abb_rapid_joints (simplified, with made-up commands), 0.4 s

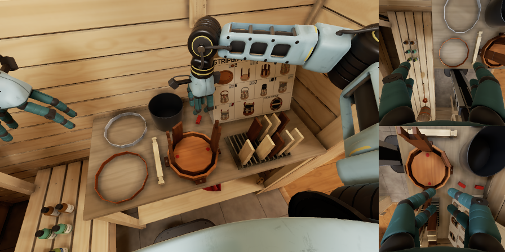R joints 101 42 -98 105 -83 87 -119, 465 -145 1067, 2 0 -100, 100 1 2, 21, tips 19 -18 131, 19 19 131, -19 18 131, -19 -18 131. L joints 116 62 -100 110 106 -98 137, 434 265 1153, 0 0 -100, 0 -100 0, 112, tips 19 66 131, 19 -66 131, -19 -66 131, -19 66 131. Torso joints 771. Base. Head -15 54. Camera 124 -18 1461, 56 -15 -81, -26 -96 0
T_ROB_R: MoveAbsJ [101.0,42.4,-97.7,104.8,-83.4,86.9,-119.1], v10, fine, tool0;
T_ROB_R: g_MoveTo 21.0;
T_ROB_R: Set_thumb [18.6,-18.5,131.2];
T_ROB_R: Set_index [18.6,18.8,130.9];
T_ROB_R: Set_middle [-18.6,18.5,130.7];
T_ROB_R: Set_ring [-18.6,-18.4,130.5];
T_ROB_L: MoveAbsJ [116.3,62.4,-100.1,109.6,106.0,-98.5,137.3], v10, fine, tool0;
T_ROB_L: g_MoveTo 111.7;
T_ROB_L: Set_thumb [18.6,66.1,131.0];
T_ROB_L: Set_index [18.6,-66.1,131.0];
T_ROB_L: Set_middle [-18.6,-66.1,131.0];
T_ROB_L: Set_ring [-18.6,66.1,131.0];
Set_torso [770.6];
Set_base [0.0,0.0,0.0];
Set_head [-15.3,54.3];

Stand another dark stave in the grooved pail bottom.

T_ROB_R: MoveAbsJ [99.7,65.2,-101.6,113.4,-88.0,85.7,-85.7], v300, fine, tool0;
T_ROB_R: g_MoveTo 20.9;
T_ROB_R: Set_thumb [18.6,-18.4,131.2];
T_ROB_R: Set_index [18.6,19.1,130.9];
T_ROB_L: MoveAbsJ [116.2,62.4,-100.1,109.6,105.8,-98.3,137.3], v10, fine, tool0;
Set_torso [771.8];
Set_base [-0.1,-0.2,0.0];
